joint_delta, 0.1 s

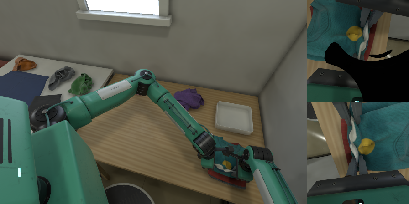R joints 87 26 -107 79 94 -71 -82, 658 -135 69, -5 4 -100, 72 69 0, 8. L joints 80 17 -101 95 65 -60 38, 593 -57 72, 26 -26 -93, -72 -69 0, 7. Torso joints 626. Base. Camera 258 -172 871, 27 58 -77, 88 -47 -5

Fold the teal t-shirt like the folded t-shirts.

R508492513488513484513499 L514509509499533493458499 B500500500
